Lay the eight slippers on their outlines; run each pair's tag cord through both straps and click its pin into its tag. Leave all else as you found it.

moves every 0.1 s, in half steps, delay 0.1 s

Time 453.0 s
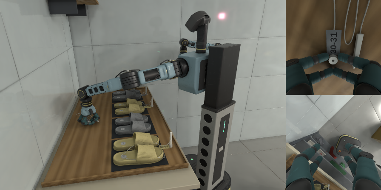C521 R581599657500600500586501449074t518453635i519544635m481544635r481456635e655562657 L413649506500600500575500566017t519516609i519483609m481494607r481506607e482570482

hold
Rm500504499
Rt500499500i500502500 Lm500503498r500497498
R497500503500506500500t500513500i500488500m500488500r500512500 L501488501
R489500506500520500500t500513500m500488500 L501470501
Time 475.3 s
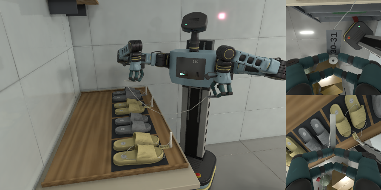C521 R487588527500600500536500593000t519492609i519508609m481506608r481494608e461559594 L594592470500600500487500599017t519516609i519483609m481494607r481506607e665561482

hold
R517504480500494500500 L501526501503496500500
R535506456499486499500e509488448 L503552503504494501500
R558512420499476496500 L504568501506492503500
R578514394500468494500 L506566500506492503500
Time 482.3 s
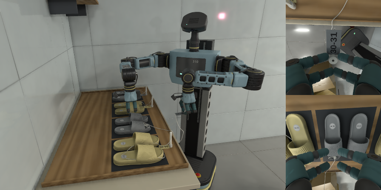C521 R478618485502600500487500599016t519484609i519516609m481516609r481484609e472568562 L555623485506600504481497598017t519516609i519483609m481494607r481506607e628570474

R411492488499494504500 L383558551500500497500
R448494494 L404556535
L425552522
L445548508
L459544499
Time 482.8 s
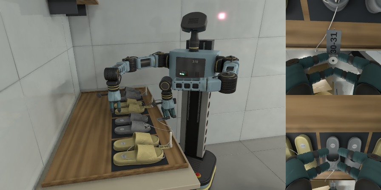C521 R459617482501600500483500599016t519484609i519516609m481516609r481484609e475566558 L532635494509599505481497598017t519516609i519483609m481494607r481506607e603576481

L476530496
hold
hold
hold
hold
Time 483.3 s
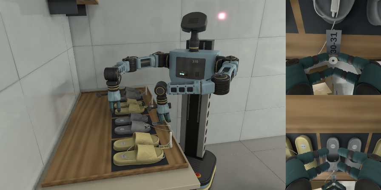C521 R459617482501600500483500599016t519484609i519516609m481516609r481484609e475566558 L526641494508600505482497598017t519516609i519483609m481494607r481506607e598578484

hold
hold
R506500500 L503500500
hold
hold
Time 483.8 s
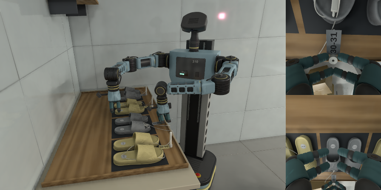C521 R459617482500600500483500599016t519484609i519516609m481516609r481484609e475566558 L526641494508600504481497598017t519516609i519483609m481494607r481506607e598578484

L504498501
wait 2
L503498500
L497502500499498501500
L489506500497498503500
L480508500497498506500
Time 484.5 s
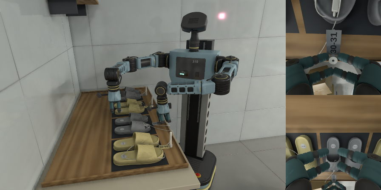C521 R460617482500600500483500599016t519484609i519516609m481516609r481484609e476566557 L526641494508600504481497598017t519516609i519483609m481494607r481506607e598578483

L476508499497498506500
L473506499
L470502499
L475500500
hold
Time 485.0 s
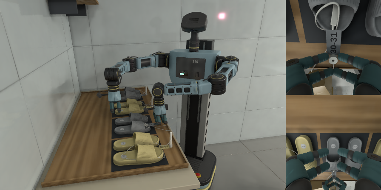C521 R460617482500600500483500599016t519484609i519516609m481516609r481484609e476566557 L520643494505600503480498598017t519516609i519483609m481494607r481506607e594579486

hold
hold
L503498500
L503498500499500501500
hold
hold
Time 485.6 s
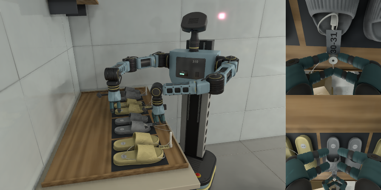C521 R460617482500600500483500599016t519484609i519516609m481516609r481484609e476566557 L519643494505600503480498598017t519516609i519483609m481494607r481506607e592579487

hold
L510498493
L518500484501500501500
L519500474
L517500472
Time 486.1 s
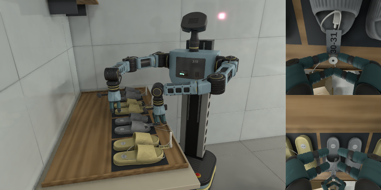C521 R459617482501600500483500599016t519484609i519516609m481516609r481484609e476566557 L520643492504600503480498598017t519516609i519483609m481494607r481506607e594579486

L510498479
L506498489
hold
hold
hold
L494500500
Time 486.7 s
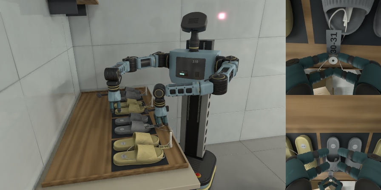C521 R460617482500600500483500599016t519484609i519516609m481516609r481484609e476566557 L521643489504600503480498598017t519516609i519483609m481494607r481506607e596579485

L487500499
L480500497
L480500497
L487498499
hold
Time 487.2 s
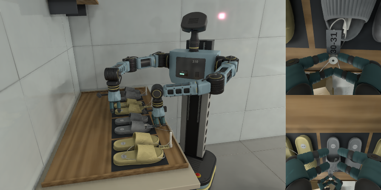C521 R459617482500600500483500599016t519484609i519516609m481516609r481484609e476566557 L518643488504600503480498598017t519516609i519483609m481494607r481506607e592579487

hold
hold
L502500507
L500500511499500499500
L499500516
L500498514
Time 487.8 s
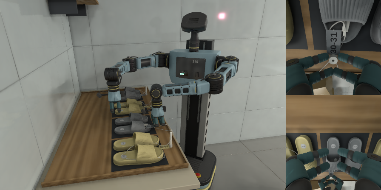C521 R460617482500600500483500599016t519484609i519516609m481516609r481484609e476566557 L517643489505600503480498598017t519516609i519483609m481494607r481506607e591579488

L500498511
hold
hold
hold
L516498501
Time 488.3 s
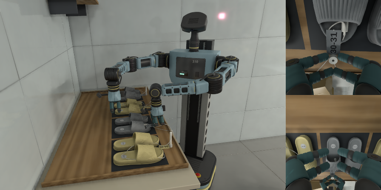C521 R460617482500600500483500599016t519484609i519516609m481516609r481484609e476566557 L517643490505600502480499598017t519516609i519483609m481494607r481506607e591579489

L528498502500502503500
L530498510
L524498518
L512498528
L503498531
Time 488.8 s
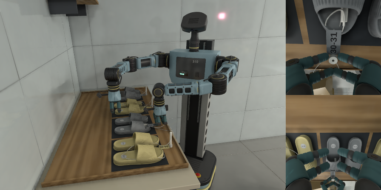C521 R460617482500600500483500599016t519484609i519516609m481516609r481484609e476566557 L521643492504600502481499598017t519516609i519483609m481494607r481506607e595579486

L499498524
hold
hold
hold
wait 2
L493500499
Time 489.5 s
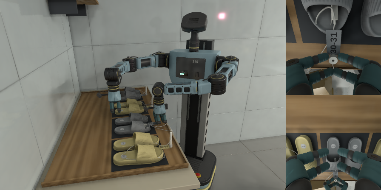C521 R460617482500600500483500599016t519484609i519516609m481516609r481484609e476566557 L521643496504600502481498598017t519516609i519483609m481494607r481506607e594579486

L483500495500498500500
L474498489
L472498489
L472498489
L476498490499500499500
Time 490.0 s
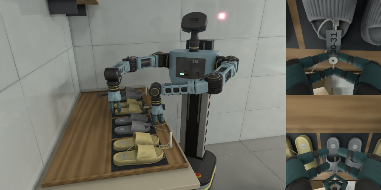C521 R459617482500600500483500599016t519484609i519516609m481516609r481484609e476566557 L516643494504600503480498598017t519516609i519483609m481494607r481506607e591579489

L484498493
hold
hold
hold
hold
hold
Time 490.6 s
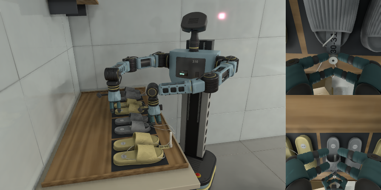C521 R460617482500600500483500599016t519484609i519516609m481516609r481484609e476566557 L513643493505600502480499598017t519516609i519483609m481494607r481506607e587579492

L493500499
L483498497
L476498496500500503500
L474498495
L474500495
L477500495
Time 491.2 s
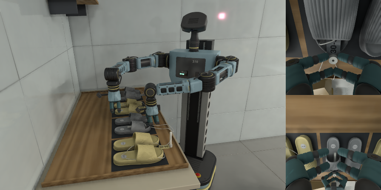C521 R459617482500600500483500599016t519484609i519516609m481516609r481484609e476566557 L509643492505600502480499598017t519516609i519483609m481494607r481506607e583578495

L486498497
hold
hold
hold
hold
hold
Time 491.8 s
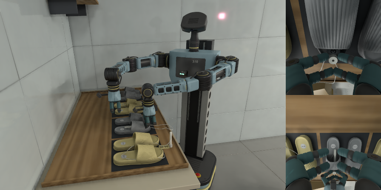C521 R460617482500600500483500599016t519484609i519516609m481516609r481484609e476566557 L506643491504600502480499598017t519516609i519483609m481494607r481506607e579578499

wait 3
R518518507m500501500r500499500 L531496505
R534544514 L558494512
R550576521501502501500 L584494526
R554596522 L591496541500502503500
R543604519 L576502566499502504500
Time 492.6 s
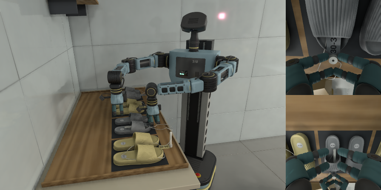C521 R463623483500600500483500599016t519484609i519516609m481517609r481483609e474569560 L513642493504600502480499598017t519516609i519483609m481494607r481506607e587578491

R524598512 L553508583497504506500
R513578507 L529518576499502504500
R506556503 L515526554500502503500
R504532501 L509530528
R503514500 L504530513
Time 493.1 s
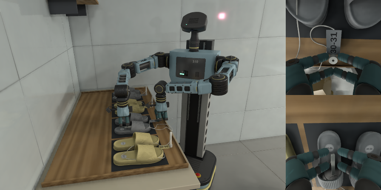C521 R469642486500600500484500599016t519484609i519516609m481517610r481483609e473577562 L523645506500600500482500598017t519516609i519483609m481494607r481506607e596580485

L504522504
L503512503
hold
hold
L503500500
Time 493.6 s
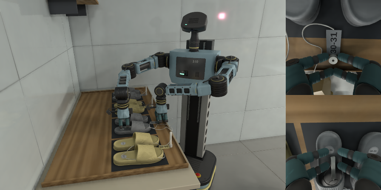C521 R469644486500600500484500599016t519484609i519516609m481517610r481483609e473578562 L523648507500600500482500598017t519516609i519483609m481494606r481506606e596582486

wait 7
Rt500501500i500499500m500498500r500502500 Lt500495497i500506497
Rt500505500i500495500m500495500r500505500 Lt500498499i500503499m500501500r500500499
Rm500495500r500505500 Lt500501500i500499500m500499500r500501500
Rt500505500i500495500m500495500r500505500 Lt500503500i500498500m500496500r500504500
Rt500505500i500495500m500495500r500505500 Lt500505500i500495499m500494500r500506500
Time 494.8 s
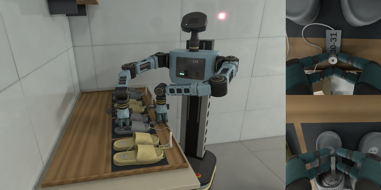C521 R469644486500600500484500599009t519487609i519513609m481513609r481487609e473578562 L523648507500600500482500598017t519516609i519483609m481494606r481507606e596582486

Rt500505500i500495500m500495500r500505500 L501498501t500510502i500490502m500482502r500518502
Rt500505500i500495500m500495500r500505500 Lt500508501i500492501m500480504r500521504
Rt500501500i500499499m500499499r500501499 Li500495501m500479504r500521504
Rt500500499i500498498m500497498r500503497 Lm500483504r500516504
Ri500499498 Lm500487503r500513503
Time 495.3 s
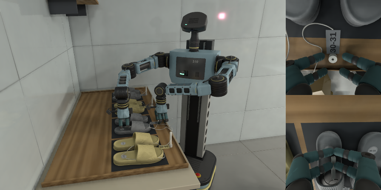C521 R469643486500600500484500599000t519493609i519507610m481509610r481491610e473578562 L523648508500600500482500598035t519526610i519474610m481477608r481523608e596582486

Rt500501499i500497498m500496497r500503498 Lm500488503r500512503
Rt500501499i500498498r500503498 L503504500m500488503r500512503
R501500501 Lm500488503r500512503
Rt500500499i500500499m500498498r500502499 Lm500488504r500512504
Lm500487504
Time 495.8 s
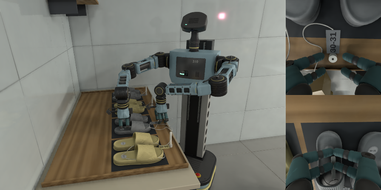C521 R469643486500600500484500599000t519493608i519507608m481508609r481492609e473578561 L523648508500600500482500598036t519526610i519474610m481475609r481525609e596581486

Lr500513504
Rt500501500i500498499m500497498r500503498
hold
R499498501 L503502500
R482492502t500500501i500499500m500498499r500502499 L503482500
R463484500t500499500 L503454500m500488503
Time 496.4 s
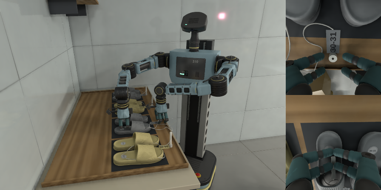C521 R469644486500600500484500599000t519493608i519507608m481508609r481492609e473578561 L523647508500600500482500598036t519526610i519474610m481474610r481526610e596581486

R443478501499500501500t500500499 L503412500m500492501r500509501
R438466501497500503500t500501499i500498499m500497498r500503498 L503380497499494501500m500500498r500499498
R449434503493500507500 L507368482503474500500m500503497r500497497
R467398502487500510500m500496498 L511378466507448498500r500497497
R483366503483500514500i500500499m500498498r500502499 L516410449513424496500
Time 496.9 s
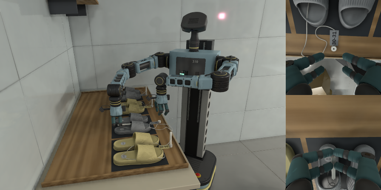C521 R458638486499600499484501599000t519493608i519506608m481509609r481492609e473575562 L523630506499600500478500598036t519526610i519474610m481472612r481528612e597573484

R492348503480500517500 L520444436514410494500m500501499r500499499
R496338504479500519500 L522470429514402494500
R499336504479500519500i500499500 L520482428514400494500
R499336504480500517500 L522488429514398494500
R499336504480498517500 L522488429514398494500
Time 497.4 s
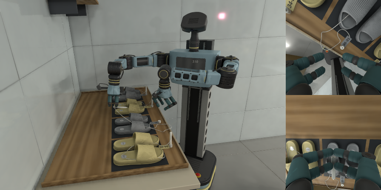C521 R455607486487598485483513598000t519493608i519507608m481509609r481492609e468564570 L527617494500600510425493566036t519526610i519474610m481474610r481526610e603569480

R499336504479498516500 L522488429514398494500
R497336506478500517500 L522488429514400494500
R497336506478500517500 L522488429514400494500
R496338504479500519500 L522490432514400494500
R494346503480500517500 L520490433513404496500
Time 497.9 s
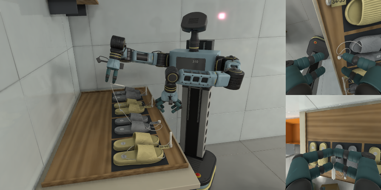C521 R454573486476592470480526595000t519493608i519507608m481509609r481492609e468552574 L530615479493598518400494497036t519526610i519474610m481474610r481526610e610570477

R493374499483500514500 L520490439513412496500
R487464493493500507500 L516492452510428496500
R481560488504500499500 L512494464507448498500
R476628485513500493500 L505498480504470499500
R474656483517500488500
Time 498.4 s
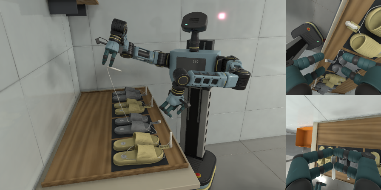C521 R451556485469587462478532592000t519493608i519507608m481509609r481492609e471545573 L534613467485597520419499441036t519526610i519474610m481474610r481526610e616570476

R477660483518500487500
R479660485518500487500 L503498503
R480658486517500488500
R481656488515500487500
R487652490517500486500
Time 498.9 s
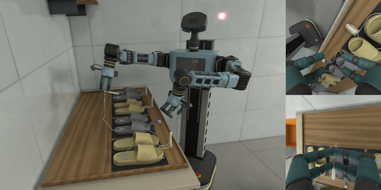C521 R446589481477594474480522596000t519493608i519507608m481509609r481492609e469558569 L534613466484597520423500436036t519526610i519474610m481474610r481526610e616570475

R499644496518500487500
R518632504520500486500
R536618518521500487500
R543600536520500486500e501532499
R540584556518500487500e489530520
